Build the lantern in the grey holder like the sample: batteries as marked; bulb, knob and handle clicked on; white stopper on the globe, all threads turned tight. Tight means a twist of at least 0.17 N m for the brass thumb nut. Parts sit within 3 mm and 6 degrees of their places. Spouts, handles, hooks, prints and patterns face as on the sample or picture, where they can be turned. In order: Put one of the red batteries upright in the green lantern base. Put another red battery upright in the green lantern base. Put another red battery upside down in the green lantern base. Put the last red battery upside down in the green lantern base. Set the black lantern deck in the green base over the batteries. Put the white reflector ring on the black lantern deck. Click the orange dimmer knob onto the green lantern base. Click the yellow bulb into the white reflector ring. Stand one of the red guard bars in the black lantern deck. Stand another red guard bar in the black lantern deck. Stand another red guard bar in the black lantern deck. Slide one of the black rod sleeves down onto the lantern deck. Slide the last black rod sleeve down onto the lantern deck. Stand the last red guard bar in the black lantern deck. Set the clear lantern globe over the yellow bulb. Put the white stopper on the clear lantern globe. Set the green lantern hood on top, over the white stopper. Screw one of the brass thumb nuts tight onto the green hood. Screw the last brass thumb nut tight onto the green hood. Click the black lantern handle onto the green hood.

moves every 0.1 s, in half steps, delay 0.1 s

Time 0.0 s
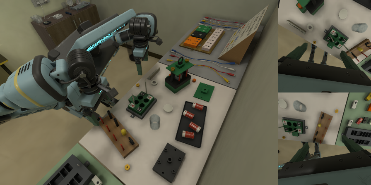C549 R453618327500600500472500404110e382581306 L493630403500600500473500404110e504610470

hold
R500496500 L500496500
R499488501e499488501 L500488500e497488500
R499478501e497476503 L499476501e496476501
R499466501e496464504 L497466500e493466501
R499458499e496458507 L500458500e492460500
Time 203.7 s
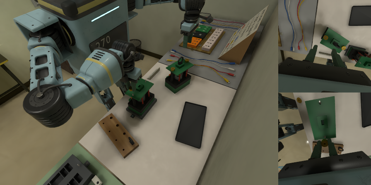C549 R477635369500600500586500449021e429582308 L555621432500600500441500419048e555578508

R501516501
R501530501
R501536501
R501532501
R501524501
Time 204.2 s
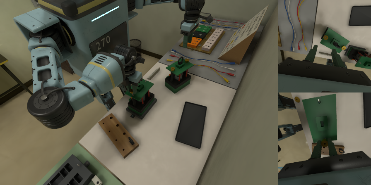C549 R477642370500600500586500449021e429586309 L555621432500600500441500419048e555578508

R500518500
R500516500
R500514500
R500508500
hold
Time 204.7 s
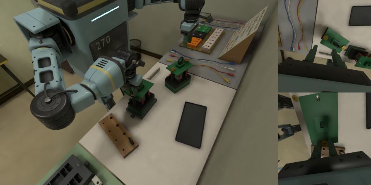C549 R477645370500600500586499449021e429588309 L555621432500600500441500419048e555578508

hold
hold
hold
hold
R500506500501518499500
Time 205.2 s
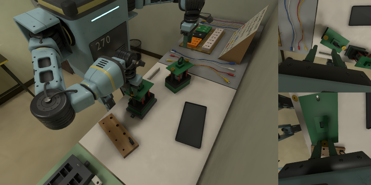C549 R477645370500600500586500449021e429588309 L555621432500600500441500419048e555578508

R500506500501542499500
R500506500500568500500
R500506500500588500500e499512501
R500506500501598501500
R500506500501602501500
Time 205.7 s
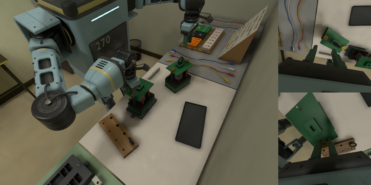C549 R477645370501600500539499408021e428590310 L555621432500600500441500419048e555578508

R499506501501602501500
R499506501501602501500
R499506501503602500500e497516503
R499506501503602500500
R499506501503600500500
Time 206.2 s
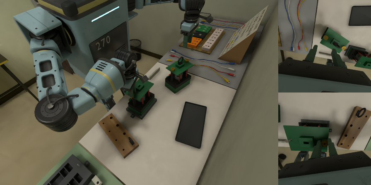C549 R477645369501600499449500414021e428595310 L555621432500600500441500419048e555579508

R500506503503600500500
R500506503503602500500
R500506503503602500500e494518506
R500506503503602500500
R500506503503598500500
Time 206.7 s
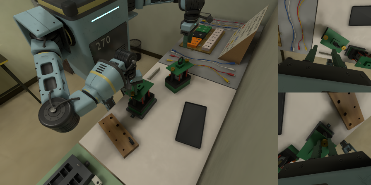C549 R477645369501600499401501490021e427599312 L555620432500600500441500419048e555578508

R500506503503578500500
R500506503503554500500
R500506503501530499500
hold
hold
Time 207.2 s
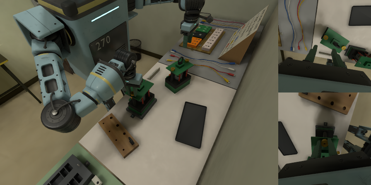C549 R477645369501600499405501532021e426602312 L555621432500600500441500419048e555578508

R500506503500480500510
R500506503500456500500
R501506501500426500500e501482493
R501500499500402500500
R500498500500392500500
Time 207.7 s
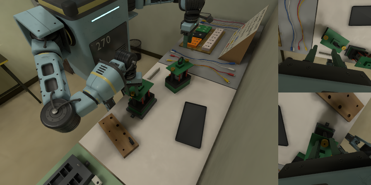C549 R477646370501600499402500482031e427599312 L555621432500600500441500419048e555578508

R499500501500390500500
R500500500500390500500
R500500500500388500500
R500500500499388499500e504476493
R500500500499390499500
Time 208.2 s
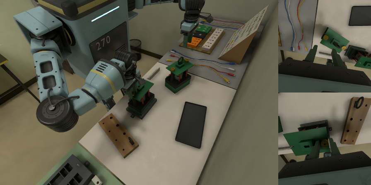C549 R477646370501600499465500406031e428594310 L555621432500600500441500419048e555578508

R500500500500390500500
R500500500500390500500
R500500500500390500500
R500500500499390499500
R500500500499390499500e506478497
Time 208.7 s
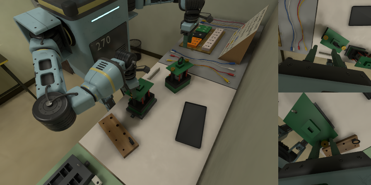C549 R477646370501600500561499421031e428590309 L555621432500600500441500419048e555578508

R500500500499388499500
R501500501500388500500
R500500500499390501500
R500500500499390499500
R500500500499390499500
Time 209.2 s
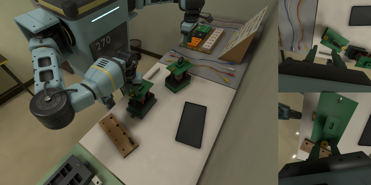C549 R477646370501600500599499512031e430586309 L555621432500600500441500419048e555579508

R500500500499390499500e506480500
R500500500499388499500
R500500500500388500500
R500500500500390500500
R501500501499390499500
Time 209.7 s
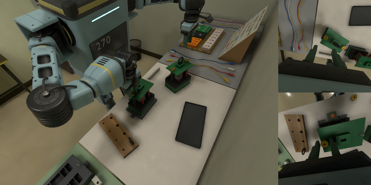C549 R477646370500600500541500591031e431581309 L555621432500600500441500419048e555579508

R500500500499390499500
R500500500499390499500e504480501
R500500500499394499500
R500500500500414500500
R500500500500444500479
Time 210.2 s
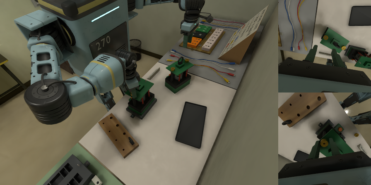C549 R477646370501600500450501587031e432578309 L555621432500600500441500419048e555578508

R500500500500490500500
R500500500500532500500
R500500500501572501500
R500500500501598501500
R499500501501610501500e497510500
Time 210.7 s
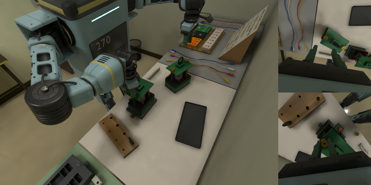C549 R477646370501600499485501599021e431579309 L555621432500600500441500419048e555579508

R499500501501612501500
R499500501501612501500
R500500500503612500500
R500500503503612500500
R500500503503612500500e497512500
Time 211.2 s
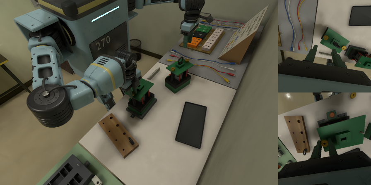C549 R477646369501600499577500563021e430583309 L555621432500600500441500419048e555578508

R500500503503612500500
R500500503503612500500
R503500503503612500500
R503500503503612500500
R503500503503612500500e496512501
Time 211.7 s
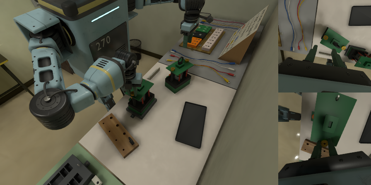C549 R477646369501600499594499465021e429588309 L555621432500600500441500419048e555579508

R503500503503610500500
R503500503503610500500
R503500503503612500500
R504500501503612500500
R504500501501612499500e497514503
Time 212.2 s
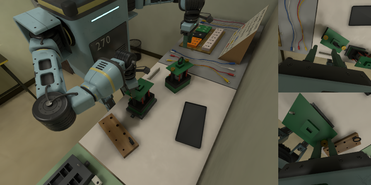C549 R477646370501600499519499402021e428592310 L555621432500600500441500419048e555578508

R504500501501612499500
R504500501503612500500
R503500500503612500500
R503500500501612499500e497516503
R503500500501612499500
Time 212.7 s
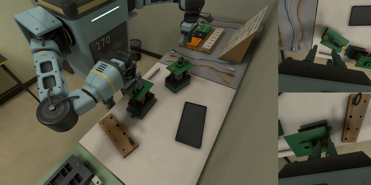C549 R477646370500600499425500434021e427597311 L555621432500600500441500419048e555578508

R501500499501612499500
R501500499501612499500
R501500499500608500500e494516506
R501500499500586500500
R501500499501560499500
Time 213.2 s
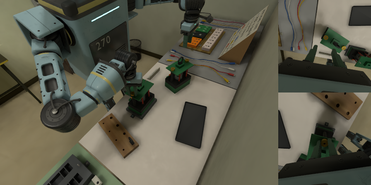C549 R477646370501600499403501524021e426601312 L555620432501600500441500419048e555578508

R499500499501532499500
hold
R500500500
R500500500500500500500
hold
R500500500500496500510
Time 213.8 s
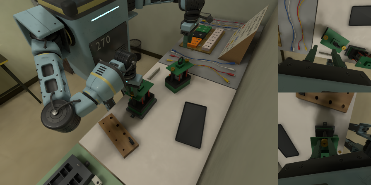C549 R477646370501600499407501538021e426603313 L555621432500600500441500419048e555578508

R500500500500478500500
R500500500500456500500
R500500500500426500500
R500500500500402500500
R500500500499392499500e506476491
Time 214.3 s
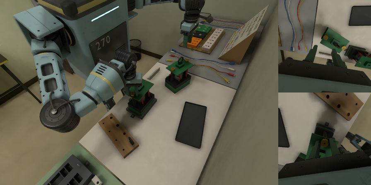C549 R477646370501600500401501486031e426600312 L555621432500600500441500419048e555578508

R500500500499390499500
R500498500500388500500
R501498501500388500500
R500500500499388499500
R500500500499388499500e504478496
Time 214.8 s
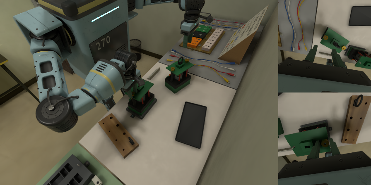C549 R477646370501600500461500408031e427595310 L555621432500600500441500419048e555578508

R500500500499388499500
R500500500499388501500
R500500500499388501500
R501500501499388499500
R500500500499388499500e503478497
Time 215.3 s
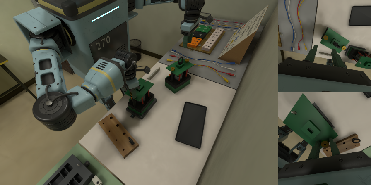C549 R477646370501600500559499420031e429590309 L555621432500600500441500419048e555578508

R500500500500388500500
R500498500500390500500
R500500500499388499500
R500500500499388499500
R500500500499388499500
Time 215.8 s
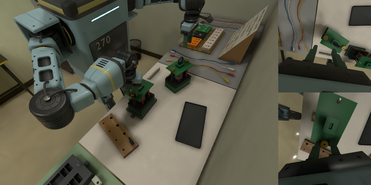C549 R477646370501600500599499510031e429586309 L555621432500600500441500419048e555578508

R500500500499388499500e507480499
R500500500499388499500
R500500500500388500500
R500498500500388500500
R500500500499388499500
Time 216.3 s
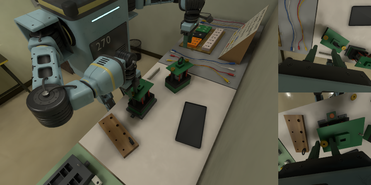C549 R477646370501600500542500591031e430581309 L555621432500600500441500419048e555579508

R500500500499390499500
R500500500499390499500e506480503
R501500501499392499500
R500500500500412500500
R500500500500444500479
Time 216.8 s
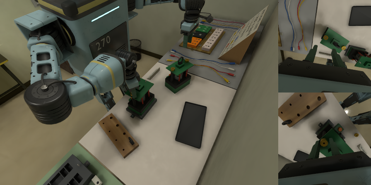C549 R477646370501600500449501586031e432577309 L555621432500600500441500419048e555578508

R500500500500490500500
R500500500500532500500
R500500500500572500500
R500500500501600501500
R499500501501610501500
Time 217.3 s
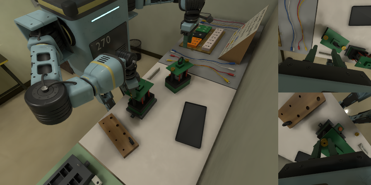C549 R477646370501600500485501599022e431579309 L555621432500600500441500419048e555578508

R499500501501612501500e497510500
R499500501501612501500
R501500501501612501500
R500500503503612500500
R500500503503612500500e497512500
